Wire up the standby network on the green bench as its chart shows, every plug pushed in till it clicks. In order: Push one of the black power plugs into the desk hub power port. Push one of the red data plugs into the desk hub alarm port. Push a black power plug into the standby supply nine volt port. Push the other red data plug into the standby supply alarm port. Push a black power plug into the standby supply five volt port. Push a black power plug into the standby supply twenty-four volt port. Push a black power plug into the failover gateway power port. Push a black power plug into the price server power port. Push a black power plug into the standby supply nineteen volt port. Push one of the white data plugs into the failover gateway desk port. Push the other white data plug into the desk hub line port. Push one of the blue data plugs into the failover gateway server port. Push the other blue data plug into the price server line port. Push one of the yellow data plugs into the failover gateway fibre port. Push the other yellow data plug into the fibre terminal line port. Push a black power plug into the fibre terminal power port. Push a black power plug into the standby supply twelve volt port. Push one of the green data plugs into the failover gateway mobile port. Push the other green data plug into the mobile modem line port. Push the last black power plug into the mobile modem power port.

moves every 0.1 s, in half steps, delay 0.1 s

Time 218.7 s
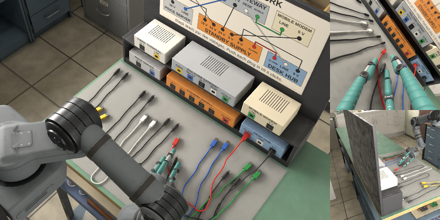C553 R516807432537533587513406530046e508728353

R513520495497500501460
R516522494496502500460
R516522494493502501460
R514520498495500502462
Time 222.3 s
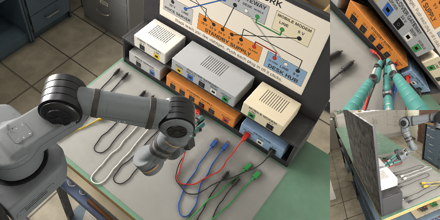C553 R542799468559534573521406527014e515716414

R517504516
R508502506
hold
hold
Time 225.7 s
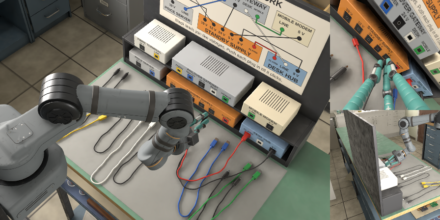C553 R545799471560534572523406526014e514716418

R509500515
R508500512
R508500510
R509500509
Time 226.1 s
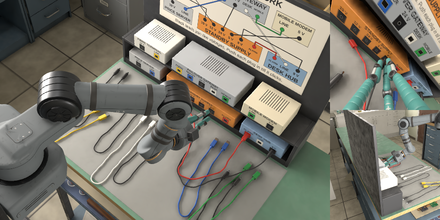C553 R546799473562535570523406527014e513715423

R508500510
R508500510
R511500514
R514500517
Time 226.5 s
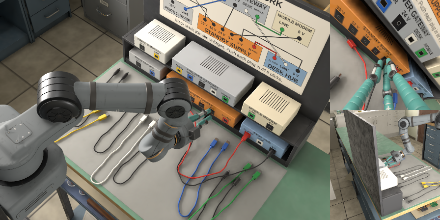C553 R547799475562536569524407527014e513715425

R515500520
R519500522
R514500517
hold
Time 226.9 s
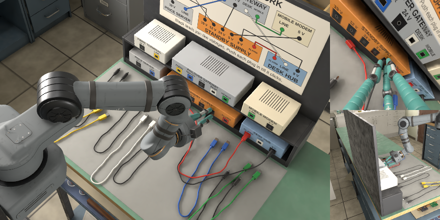C553 R548800476562537569525407528014e513714426

R514498517503500497500
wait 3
R508498510
R503498503
R500498500
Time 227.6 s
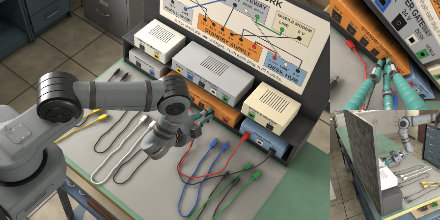C553 R548800476562537569525407527014e513714426

R497498497
hold
R495498496
hold
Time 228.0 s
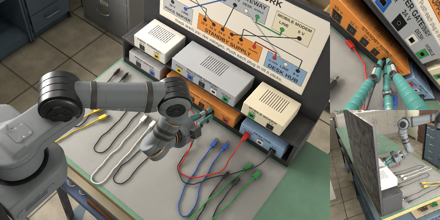C553 R548800475563535570523406526014e513715425

hold
hold
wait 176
R498498499
hold
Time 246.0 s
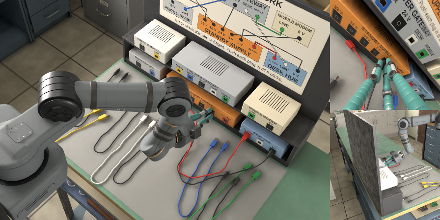C553 R548800475563535570523406526014e513715425

hold
hold
R500500500
hold
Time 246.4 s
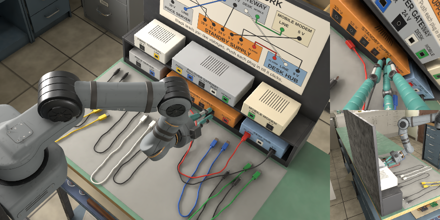C553 R548800476563535570524406526014e513715426

hold
hold
R500500500500500500514
hold
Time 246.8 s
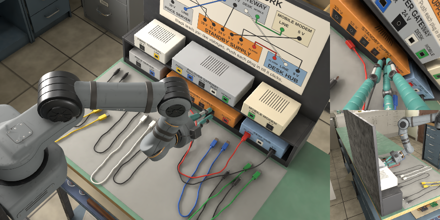C553 R548800476563535570523406526016e513715425

hold
hold
R497498497
R481490478
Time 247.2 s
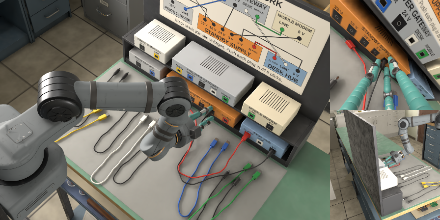C553 R548800476563535570523406526028e513715426

R466480458500498500500
R454476451500490500500
R447476452500480500500
R444480459503470499500
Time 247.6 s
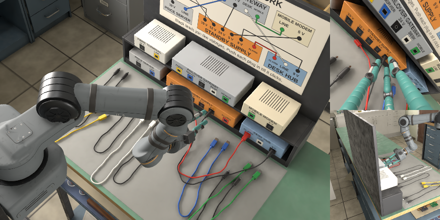C553 R538795466558536573522407529028e515712411

R448488465503464499500
R451510471503468499500
R462530478503474499500
R476542489502484501500
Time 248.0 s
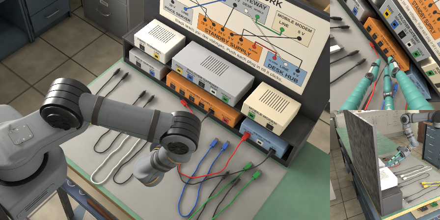C553 R529796460541534585515406531028e518715393

R491542496
R498528499
R501512498
R501504498
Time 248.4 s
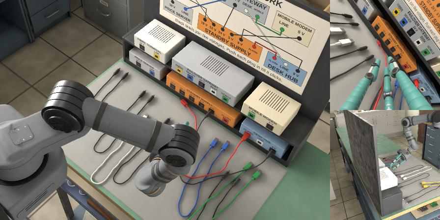C553 R528802459538534586514406531028e517721391

hold
hold
hold
R510498522500502500497
R520498542
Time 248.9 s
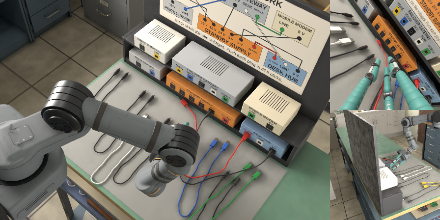C553 R528803459539534586514406531028e517721391

R529498561498504499500
R534498566498508499500
R529502557500506500500
R524508539500504500500
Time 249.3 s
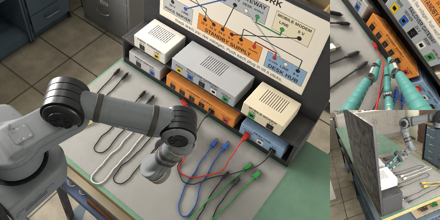C553 R533802471541535584515406531025e517719407

R519516517500504500500
R514522504
R510524498
R505524498500500500475
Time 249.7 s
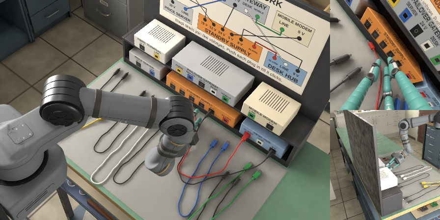C553 R538806476543534584516406530025e515722414

R501520498
R500514500
R497510501
R495508502
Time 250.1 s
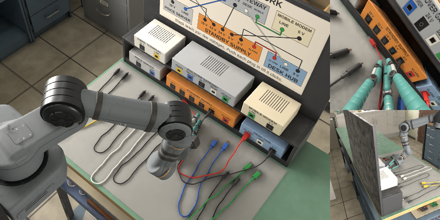C553 R539809475543534584515406530007e514725414

hold
R496504500
R492504494
R486502487
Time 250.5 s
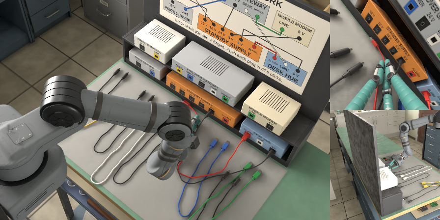C553 R539810475543533584515406530004e514726414

R483500479499502502500
R484500477
R486498478500502500500
R488498479
